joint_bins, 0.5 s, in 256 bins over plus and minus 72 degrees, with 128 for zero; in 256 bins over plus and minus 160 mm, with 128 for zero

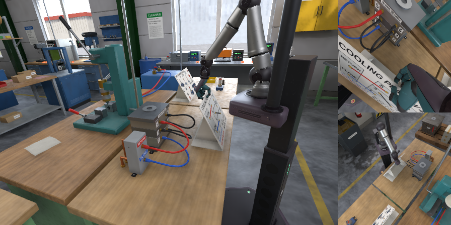R joints 0 17 9 126 0 30 -24, 359 51 243, -43 -26 -86, 74 45 -50, 0, tips 18 36 106, 20 50 107, 6 45 63, -10 42 56, -22 42 51. Torso joints 861. Base. Camera -277 968 664, 67 -61 -42, -69 -72 -6

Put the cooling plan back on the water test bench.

121 140 127 109 125 135 135 0 128 128 128 128 128 128 128 128 128 128 128 128 128 128 128 128 128 128 128
